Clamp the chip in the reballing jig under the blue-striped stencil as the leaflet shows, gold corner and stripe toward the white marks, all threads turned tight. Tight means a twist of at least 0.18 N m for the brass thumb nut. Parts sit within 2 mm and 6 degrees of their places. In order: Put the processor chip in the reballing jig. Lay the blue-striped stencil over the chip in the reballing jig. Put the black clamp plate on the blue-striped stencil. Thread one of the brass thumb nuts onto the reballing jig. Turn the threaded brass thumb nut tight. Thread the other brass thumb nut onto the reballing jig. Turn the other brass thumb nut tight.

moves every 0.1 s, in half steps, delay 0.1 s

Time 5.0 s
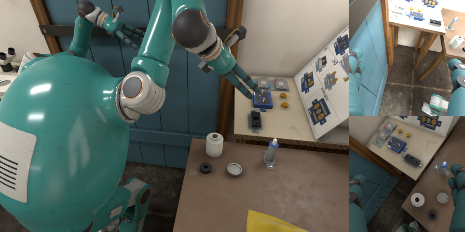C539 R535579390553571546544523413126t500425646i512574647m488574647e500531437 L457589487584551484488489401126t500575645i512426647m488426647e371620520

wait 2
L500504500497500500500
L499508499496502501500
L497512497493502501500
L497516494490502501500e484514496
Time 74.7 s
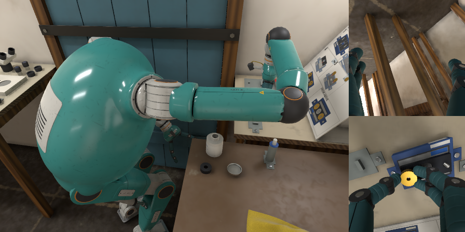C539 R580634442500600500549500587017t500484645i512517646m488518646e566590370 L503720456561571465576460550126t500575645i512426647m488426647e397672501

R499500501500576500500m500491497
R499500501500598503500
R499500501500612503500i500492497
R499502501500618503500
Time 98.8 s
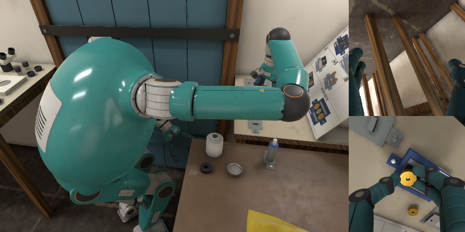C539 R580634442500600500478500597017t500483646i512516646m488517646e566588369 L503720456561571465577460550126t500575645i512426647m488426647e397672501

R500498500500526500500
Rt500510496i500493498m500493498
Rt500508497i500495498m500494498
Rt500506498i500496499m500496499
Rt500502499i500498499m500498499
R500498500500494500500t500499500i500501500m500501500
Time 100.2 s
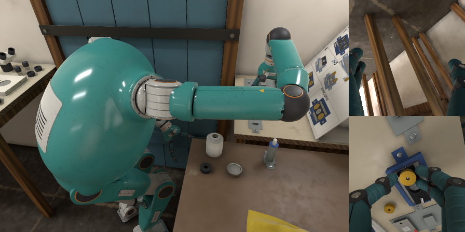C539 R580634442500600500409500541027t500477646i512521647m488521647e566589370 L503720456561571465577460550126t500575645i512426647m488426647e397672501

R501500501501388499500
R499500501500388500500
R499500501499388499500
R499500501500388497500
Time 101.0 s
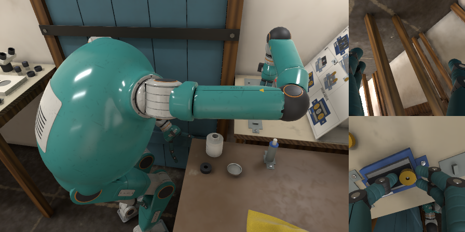C539 R580634443500600500467500405027t500477646i512521647m488521647e566589370 L503720456560571465577460550126t500575645i512426647m488426647e397671501

R499498501500388497500
R499498499499388499500
R499500499499388499500
R499500499500390500500
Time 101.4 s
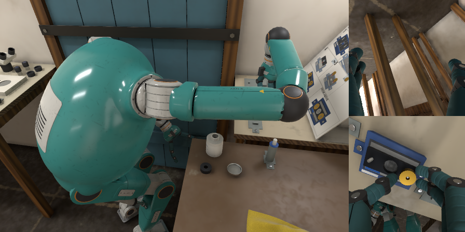C539 R580634442500600499548499412027t500477646i512521647m488521647e566590370 L503720456561571465576460550126t500575645i512426647m488426647e397671501

R499500499501388499500
R499500499501388499500
R500500500499388499500e500496500
R500500500499388499500
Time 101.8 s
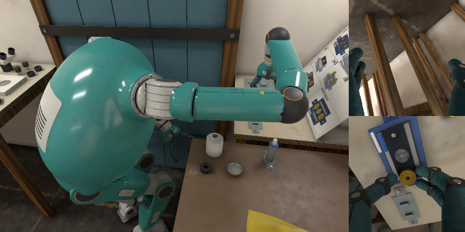C539 R580634442500600500597500476027t500477646i512521647m488521647e566590370 L503720456561571465576460550126t500575645i512426647m488426647e397672501

R501500499501388499500
R500500497501388499500
R500500497499388499500
R501500499499388499500
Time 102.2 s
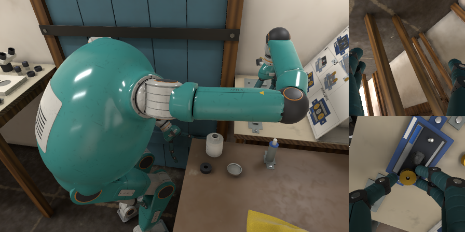C539 R580634442500600500583500555027t500477646i512521647m488521647e566591370 L503720456561571465576460550126t500575645i512426647m488426647e397672501

R501500501500390500500
R500500500501396499500
R500500500501434499500
R501500499500476500500e500492500
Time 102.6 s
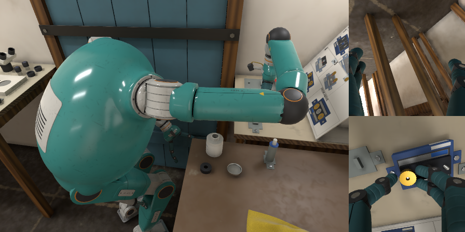C539 R580634442500600500529500596027t500477646i512521647m488521647e566592370 L503720456561571465576460550126t500575645i512426647m488426647e397672501

hold
hold
R500500500500506500500t500505500i500495500m500495500
R500500500500514500500t500506500i500494500m500494500
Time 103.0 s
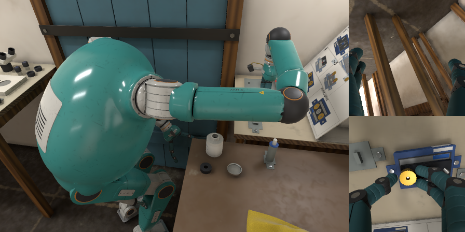C539 R580634442500600500529500596026t500478646i512520647m488520647e566591370 L503720456561571465576460550126t500575645i512426647m488426647e397672501

R500500500500528500500t500506500i500494500m500494500
R499502501500544500500t500501499i500499499m500494499
R497502500500566500500t500505498i500496498m500497499
R499500499499584501500t500510496i500492497m500494497
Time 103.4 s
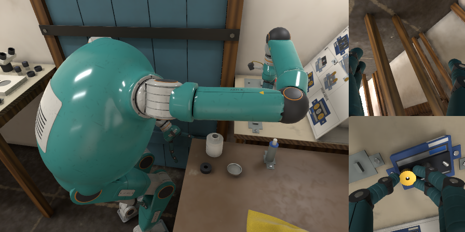C539 R580634442500600500558500581019t500481646i512517647m488517647e566591370 L503720456561571465576460550126t500575645i512426647m488426647e397672501

R500500500500602503500t500512496m500492497
R499500501500614503500m500491497
R499498501500618500500t500511496i500491497m500491497
R500498500500618500500t500512495i500490496m500489496
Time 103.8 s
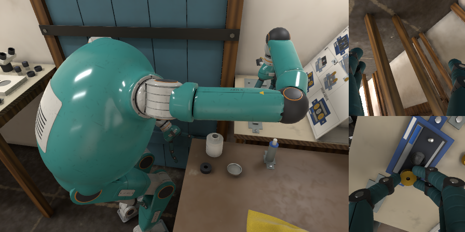C539 R580634442500600500599500515017t500483645i512516647m488517647e566591370 L503720456561571465576460550126t500575645i512426647m488426647e397672501

R500500500500618503500t500514494i500489496e500492500
R500500500500618503500
R500498500499618501500m500489496
R500498500500620500500
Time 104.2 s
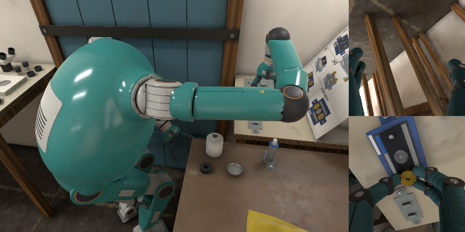C539 R580634443500600500575500434016t500483645i512516646m488516647e567590370 L503720456561571465576460550126t500575645i512426647m488426647e397672501

R500498500501620501500
R500498500501618501500
R500498500500618503500
R500498500500618503500
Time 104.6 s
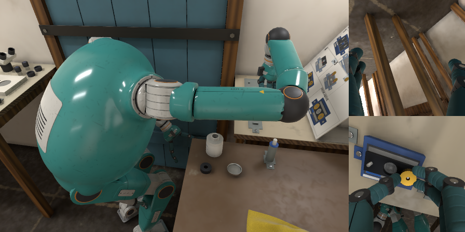C539 R580634443500600500496500400016t500483645i512516646m488516646e566590370 L503720456561571465576460550126t500575645i512426647m488426647e397672501

R500498500500620503500e500494500
R499498499499620501500
R499498499500618500500
R499498499501614501500
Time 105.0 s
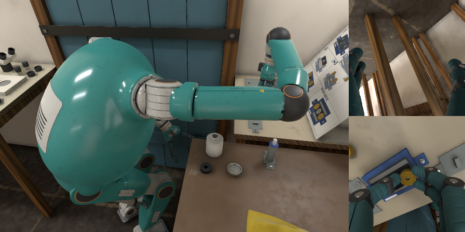C539 R580634442500600500421500439016t500483645i512516646m488516646e566589370 L503720456561571465576460550126t500575645i512426647m488426647e397672501

R499498499501598501500
R500498500500582503500
R500498500500572503500e499492496
R499498499500566500500
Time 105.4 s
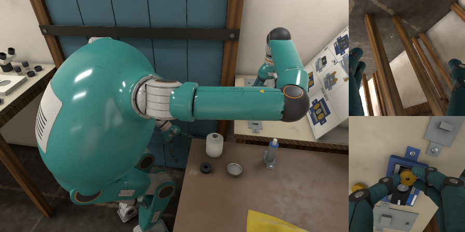C539 R580634442499600500400499499016t500483645i512515646m488516647e566589370 L503720456561571465576460550126t500575645i512426647m488426647e397672501

R499498499500550500500
R500500500500482500500
hold
hold
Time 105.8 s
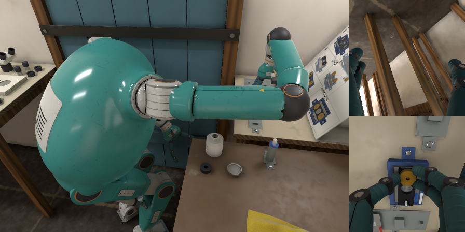C539 R580634442500600500400500503016t500483645i512516646m488516646e566589370 L503720456561571465577460550126t500575645i512426647m488426647e397672501

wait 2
Rt500517493i500487496m500487495
Rt500526487i500480492m500480491
R500498500500502500500t500529484i500478490m500477489
R500498500500504500500i500477490m500477489
R500498500500506500500
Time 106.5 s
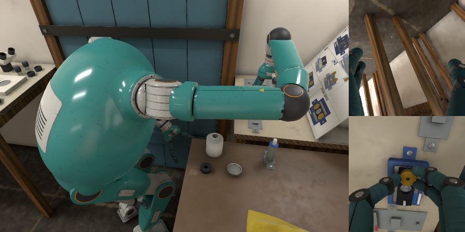C539 R580634442500600500400500504015t500484645i512515646m488516646e566589370 L503720456561571465576460550126t500575645i512426647m488426647e397672501

R499498501500510500500t500526486i500479491m500478490
R499498501500518500500t500521491i500484494m500483493
R500496503500524500500
R500496503500528500500t500523489i500482493m500481492
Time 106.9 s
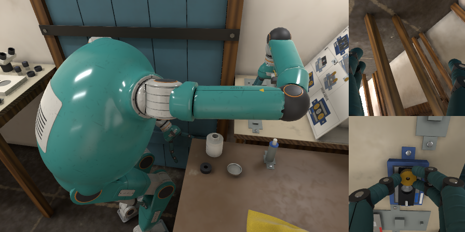C539 R580634442500600500401500514015t500483645i512515646m488516646e566589370 L503720456561571465576460550126t500575645i512426647m488426647e397672501

R500496500500528500500t500527486i500480491m500479490
R500498500503530500500t500529484i500478490m500477489
R500498500503530500500
R500496500500528500500
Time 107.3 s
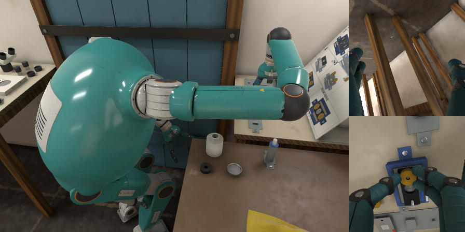C539 R580634442500600500406499535015t500484645i512515646m488515646e566589369 L503720456561571465576460550126t500575645i512426647m488426647e397672501

R500496500499528501500
R500496500500530500500
R500496500500528500500
R500496500500522500500
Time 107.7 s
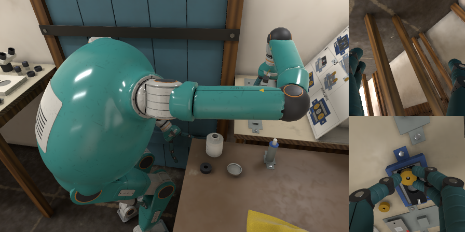C539 R580634442500600500415500553015t500484645i512515646m488515646e566589370 L503720456561571465576460550126t500575645i512426647m488426647e397672501

R499496501500516500500
R499496501500512500500
R500496500500510500500
R500498500500510500500
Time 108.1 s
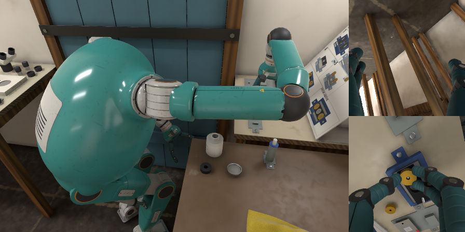C539 R580634442499600500421499562015t500484645i512515646m488515646e566589370 L503720456561571465577460550126t500575645i512426647m488426647e397672501

R500498500500510500500
R500496500500512500500
R500496500500512500500
R500496500500510500500
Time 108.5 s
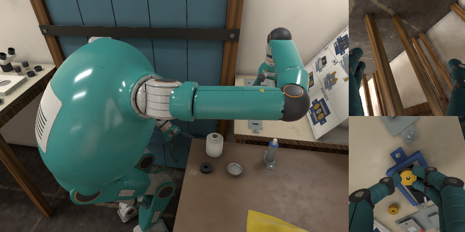C539 R580634442499600500426499567015t500484645i512515646m488515646e566589370 L503720456561571465576460550126t500575645i512426647m488426647e397672501

R500496500501510499500
R500498500500512500500
R500498500500512500500
hold
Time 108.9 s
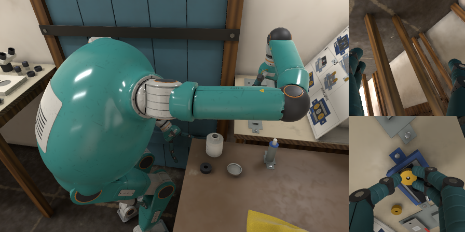C539 R580634442499600500430499572015t500484645i512515646m488515646e566589369 L503720456561571465576460550126t500575645i512426647m488426647e397672501

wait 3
R500496500
R500494500
hold
hold
Rt500515494i500488496m500488496
Rt500499500i500499500m500499500
Rt500499500i500501500m500501500
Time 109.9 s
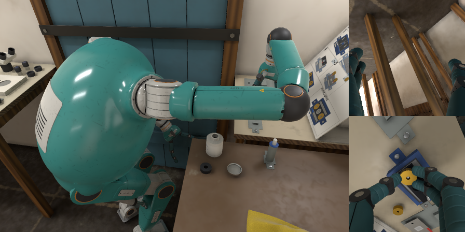C539 R580634442499600500431499573016t500483645i512516647m488515646e566589369 L503720456561571465576460550126t500575645i512426647m488426647e397672501

Rt500498499i500502499m500502499
Rt500497499i500503499m500503499
R500500500t500495500i500505500m500505500
Ri500505500m500505501
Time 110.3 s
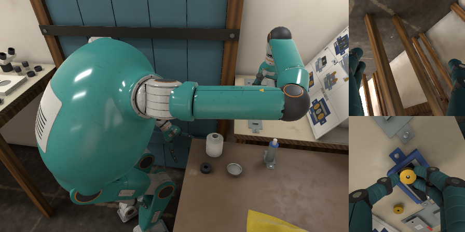C539 R580633442500600500432499573023t500479645i512519647m488519646e566588369 L503720456561571465576460550126t500575645i512426647m488426647e397672501

hold
Ri500501500
hold
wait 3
R500502500
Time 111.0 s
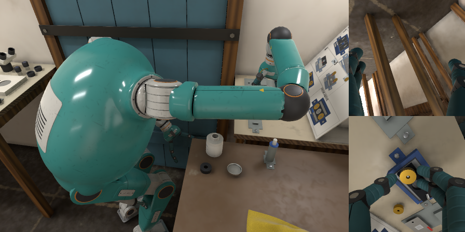C539 R580634442500600500432499573030t500476645i512523647m488523647e566589369 L503720456561571465576460550126t500575645i512426647m488426647e397672501

hold
R500502500
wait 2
R500482500500496500500t500498500i500501500m500502500
R501464501500488500500
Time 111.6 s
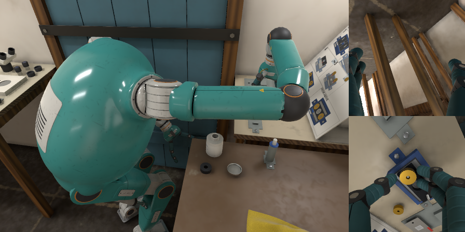C539 R580634442499600500432499573030t500476645i512523647m488523647e566588370 L503720456561571465576460550126t500575645i512426647m488426647e397672501

R514458509500468500500t500499500
R530466516499448499500i500501500
R542482523500438497500
R551498529501434499500
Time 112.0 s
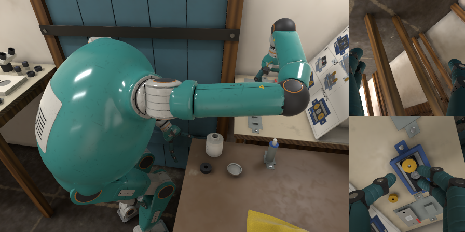C539 R585626444500600500414500551033t500474645i512524647m488524647e567586375 L503720456561571465576460550126t500575645i512426647m488426647e397672501

R555506527501432499500
R556508529500432497500
R555510530500432497500
R552516527500432497500
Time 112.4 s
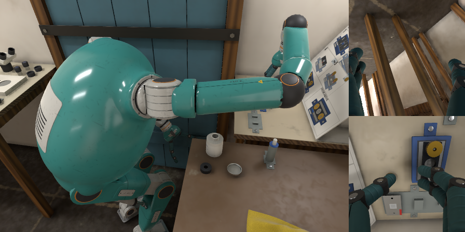C539 R596627451499600500400499504033t500474645i512524647m488525647e568587386 L503720456561571465576460550126t500575645i512426647m488426647e397672501

R541528522500436497500
R530538516500442497500
R517542509500462497500
R506536503500482497500
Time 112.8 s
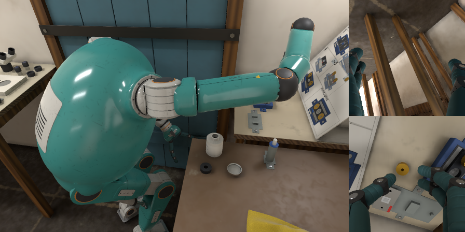C539 R604634455499600500408499460033t500474645i512524647m488525647e568590392 L503720456561571465576460550126t500575645i512426647m488426647e397672501

R500522500501494499500
hold
hold
hold
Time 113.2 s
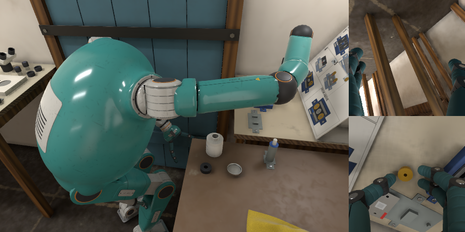C539 R605637455500600500410500456033t500474645i512524647m488525647e568591391 L503720456561571465576460550126t500575645i512426647m488426647e397672501

hold
R501502501
R503504503
R504508504
R503510503
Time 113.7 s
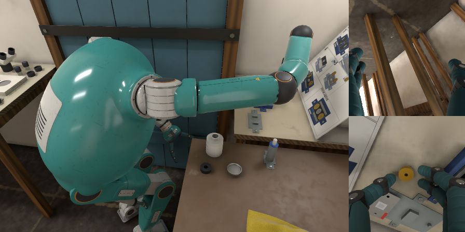C539 R605638456500600500410500456033t500474645i512524647m488525647e568591392 L503720456561571465576460550126t500575645i512426647m488426647e397672501

R501510501
R500510500
R500510500
R500512500
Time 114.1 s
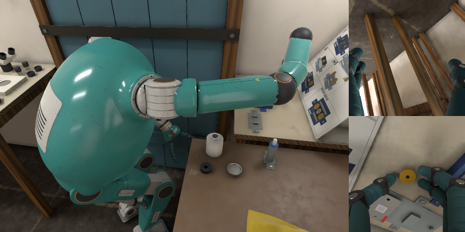C539 R605640456500600500410500456033t500474645i512524647m488525647e568592392 L503720456561571465576460550126t500575645i512426647m488426647e397672501

R500510500
R500510500
R500500500
hold
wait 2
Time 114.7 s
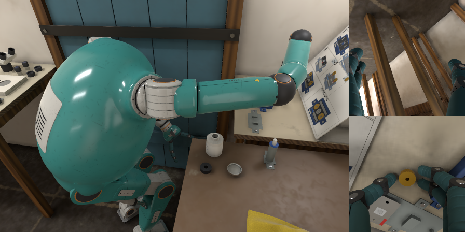C539 R605641456499600500410500456033t500474645i512524647m488524647e568593392 L503720456561571465576460550126t500575645i512426647m488426647e397672501

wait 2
Rt500504500i500496500m500495500
Rt500505500i500495500
Ri500495500m500495500
Rt500505500i500495500m500495500
Rt500504500i500495500m500495500
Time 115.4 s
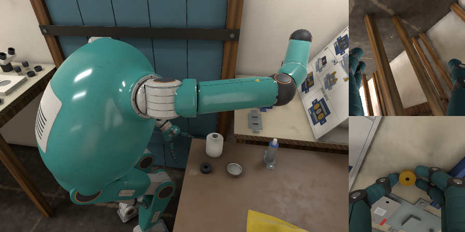C539 R605642456500600500410500456024t500479645i512520647m488519647e568593392 L503720456561571465576460550126t500575645i512426647m488426647e397672501

Rt500505500i500495500m500495500
Rt500499500i500495500m500499500
Rt500502499i500498499m500497499
Rt500506498i500497498m500495498
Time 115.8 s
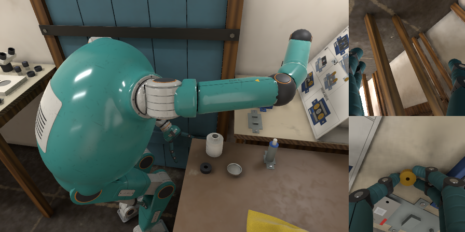C539 R605641456499600500410500456020t500480646i512516647m488517647e568593392 L503720456561571465576460550126t500575645i512426647m488426647e397672501

Rt500510496i500495497m500493497
hold
Rt500509497m500493498
Ri500494499
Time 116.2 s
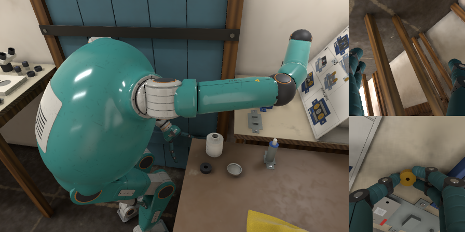C539 R605642456500600500410500456017t500482645i512516646m488516647e568593392 L503720456561571465576460550126t500575645i512426647m488426647e397672501

hold
Ri500494498
R501498501500498500500
R501488501500490500500
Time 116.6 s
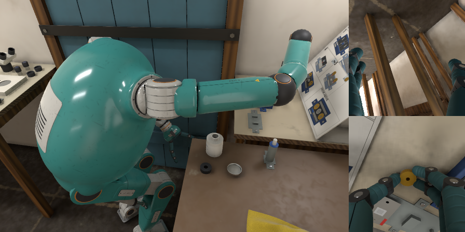C539 R605642456500600500410500456017t500482645i512516646m488517647e568593392 L503720456561571465576460550126t500575645i512426647m488426647e397672501

R499478501500480500500
R497474500499462499500
R499478499499444499500
R499482499500432500500
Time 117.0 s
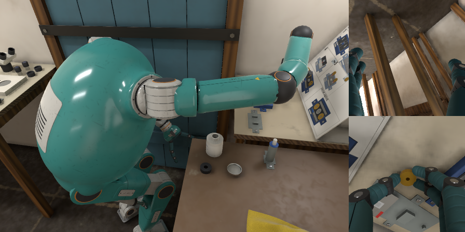C539 R605637456500600500421500438017t500482645i512516646m488517647e568590392 L503720456561571465576460550126t500575645i512426647m488426647e397672501

R497482500501430499500
R494482500501430499500
R492482500499428499500
R490482501499428499500
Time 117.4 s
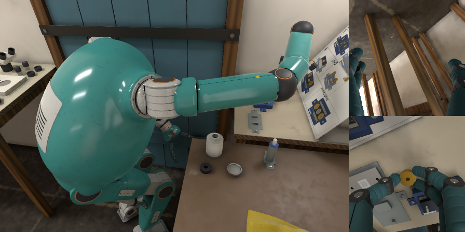C539 R604633456500600500463500407017t500482645i512516646m488517647e568589392 L503720456561571465576460550126t500575645i512426647m488426647e397672501

R490484501500428500500
R487486501500430500500
R484488501501430499500
R483490500501428499500
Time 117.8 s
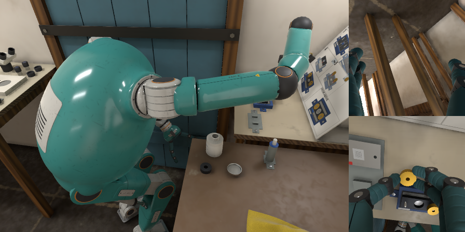C539 R602630456500600500515500401017t500482645i512516646m488517647e568587391 L503720456561571465576460550126t500575645i512426647m488426647e397672501

R483492500500428500500
R482494501500430500500
R480494503500430500500
R480496500499428499500
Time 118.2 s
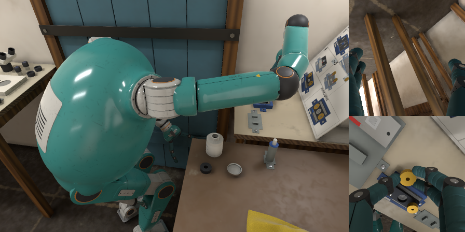C539 R598629456500600500563501422017t500482645i512516646m488517647e568587390 L503720456561571465576460550126t500575645i512426647m488426647e397672501

R480498500499428499500
R482500501500430500500
R482500501500430500500
R480500503501428499500
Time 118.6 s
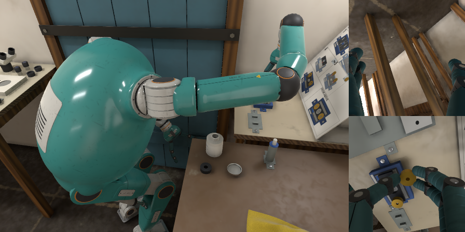C539 R594628456500600500594500465017t500482645i512516646m488517647e568587388 L503720456561571465576460550126t500575645i512426647m488426647e397672501

R479500501501428499500
R480500500500430500500
R482500501500430500500
R482500501500428500500
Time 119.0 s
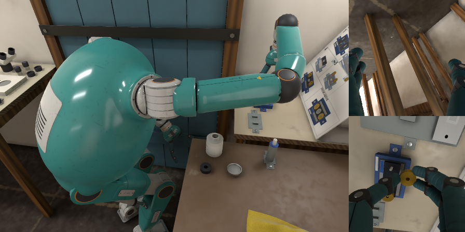C539 R590628457500600500598500517017t500482645i512516646m488517647e568587387 L503720456561571465576460550126t500575645i512426647m488426647e397672501

R480500500500428500500
R480500500500430500500
R482502501500430500500
R483504503500432500500
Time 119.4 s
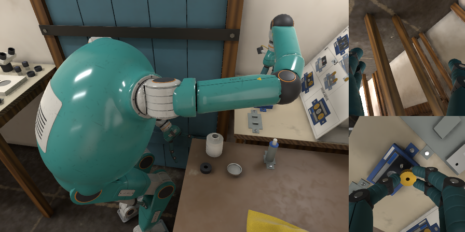C539 R585628457499600500576500565017t500482645i512516646m488517647e568588386 L503720456561571465576460550126t500575645i512426647m488426647e397672501

R486508503501438499500
R492512500501454499500
R497514500500470500500
R500510500500486500500
